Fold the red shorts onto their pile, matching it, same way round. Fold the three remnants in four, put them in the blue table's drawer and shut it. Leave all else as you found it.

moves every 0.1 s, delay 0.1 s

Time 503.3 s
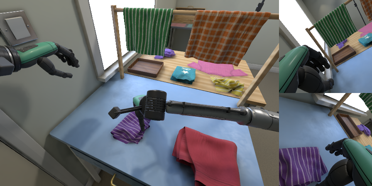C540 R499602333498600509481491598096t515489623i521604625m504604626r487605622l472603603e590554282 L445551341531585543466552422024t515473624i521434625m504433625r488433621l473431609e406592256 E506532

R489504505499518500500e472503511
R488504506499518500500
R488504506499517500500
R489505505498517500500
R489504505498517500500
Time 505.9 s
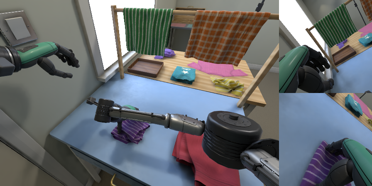C540 R485622340501600501557499582096t515489623i521604625m504604626r487605622l472603603e550564287 L445551341531585543466552422024t515473624i521434625m504433625r488433621l473431609e406592256 E506532

R501501496500495500500
R501500493500490500500
R501500492500487500500
R501499492500487500500
R501499492500487500500
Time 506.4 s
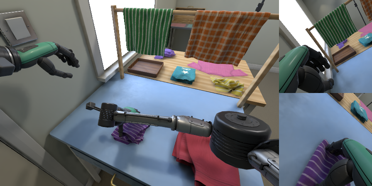C540 R486622337501600501544498590096t515489623i521604625m504604626r487605622l472603603e554564287 L445551341531585543466552422024t515473624i521434625m504433625r488433621l473431609e406592256 E506532

R501500492500487500500
R501500491500487500500e515495501
R501500491500488500500
R501500492499488500500
R501500492499487500500
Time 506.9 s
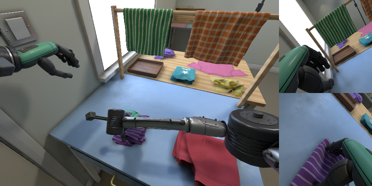C540 R486623332501600502521498598096t515489623i521604625m504604626r487605622l472603603e563563287 L445551341531585543466552422024t515473624i521434625m504433625r488433621l473431609e406592256 E506532

R502499492500487500500
R501500492500487500500
R501500492500487500500
R501500491500487500500
R501500491500488500500
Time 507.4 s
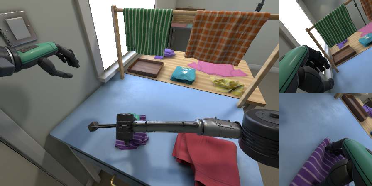C540 R487623328500600502496498600096t515489623i521604625m504604626r487605622l472603603e570562286 L445551341531585543466552422024t515473624i521434625m504433625r488433621l473431609e406592256 E506532

R501499493499489500500e511494500
R501499496499493500500
R500500498500497500500
hold
hold
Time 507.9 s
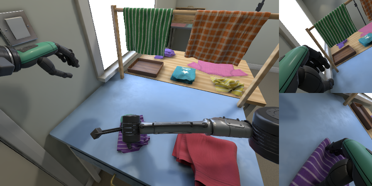C540 R487622325500600501483499598096t515489623i521604625m504604626r487605622l472603603e575560286 L445551341531585543466552422024t515473624i521434625m504433625r488433621l473431609e406592256 E506532

hold
R501500498500498500500
R501500495500494500500
R502500492500491500500
R502500490500488500500
R503500490500487500500
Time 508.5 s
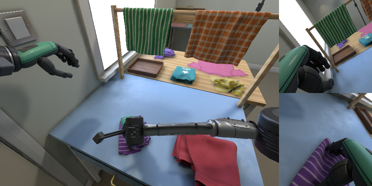C540 R488622323500600502473499596096t515489623i521604625m504604626r487605622l472603603e577560285 L445551341531585543466552422024t515473624i521434625m504433625r488433621l473431609e406592256 E506532

R503500489499487500500
R504500488499487500500
R504500488500487500500e513492497
R503500489500487500500
R503500490500487500500
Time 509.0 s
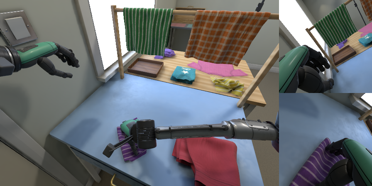C540 R489622317500600502450498586096t515489623i521604625m504605626r487605622l472603603e585557284 L445551341531585543466552422024t515473624i521434625m504433625r488433621l473431609e406592256 E506532

R504501489499487500500
R504500489499487500500
R503500489499487500500
R503500489500487500500m500499500
R504500489500487500500
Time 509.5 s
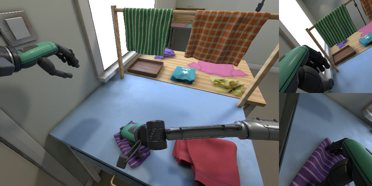C540 R491622311500600501430499571096t515489623i521604625m504605625r487605622l472603603e590554282 L445551341531585543466552422024t515473624i521434625m504433625r488433621l473431609e406592256 E506532

R505500489499488500500
R505500490499488500500e507489499
R504501490500488500500e506489499
R504501490500488500500
R505500489499488500500m500499500
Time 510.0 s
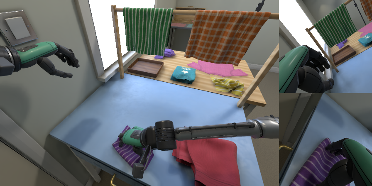C540 R493622305499600501415498553096t515489624i521604625m504605625r487605622l472603603e595550280 L445551341531585543466552422024t515473624i521434625m504433625r488433621l473431609e406592256 E506532

R505500489499488500500
R504500491500489500500 L500500500
R503500495500493500500
R501500498
hold
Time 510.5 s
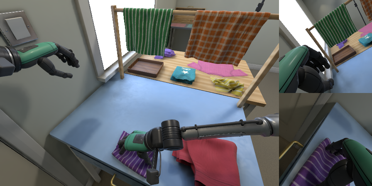C540 R495622301499600501407498537096t515490624i521604625m504604625r487605622l472603603e597545279 L445551341531585543466552422024t515473624i521434625m504433625r488433621l473431609e406592256 E506532

hold
R500501499500496499500
R501501498500493499500t501500500
R501501498499492500500
R501501498499493500500
R501500499500495499500
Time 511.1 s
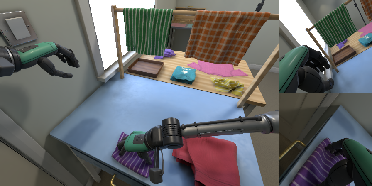C540 R495622301499600500404499529096t515490624i521604625m504604625r487605622l472603603e597543280 L445551341531585543466552422024t515473624i521434625m504433625r488433621l473431609e406592256 E506532

Rt499500500
R500501500500500500500
hold
hold
R500494500t500502500i500498500m500496500r500498500l500498501 Lt500503500i500496500m500497500r500496500l500496500
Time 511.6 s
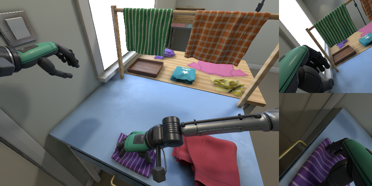C540 R495622300499600501403499526096t515489623i521604625m504604625r487605622l472603603e596542280 L445551341531585543466552422024t515473624i521434625m504433625r488433621l473431609e406592256 E506532

R500487500t500507501i500492500m500491500r500493500l500494503e500489501 Lt500509500i500491500m500491500r500491500l500490500
R500484501t500512501i500487500m500488500r500489500l500492504 Lt500513500i500486500m500487500r500488500l500486500
R500484500t500514500i500488500m500488500r500489500 Lt500511500r500490500l500490500
R500484500t500511500i500488500m500488500r500489500l500493503 Li500494500
R501484502500501500500t500511500i500489500m500488500r500489500l500491503
